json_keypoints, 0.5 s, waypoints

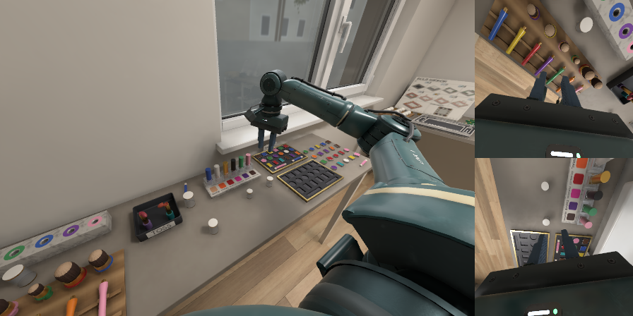R 456 -397 183, 1 0 -100, 95 30 1, 30. L 385 302 162, 1 0 -100, 51 -86 1, 30. Base. Camera 103 -48 474, 69 -45 -57, -54 -84 0
{"right": {"points": [455.4, -396.9, 303.2, 432.3, -404.7, 183.0, 480.1, -389.5, 183.3]}, "left": {"points": [383.6, 302.7, 281.8, 397.8, 280.9, 162.1, 372.5, 323.6, 161.6]}, "base": [0.0, 0.0, 0.000]}

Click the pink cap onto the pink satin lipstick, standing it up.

{"done": true}
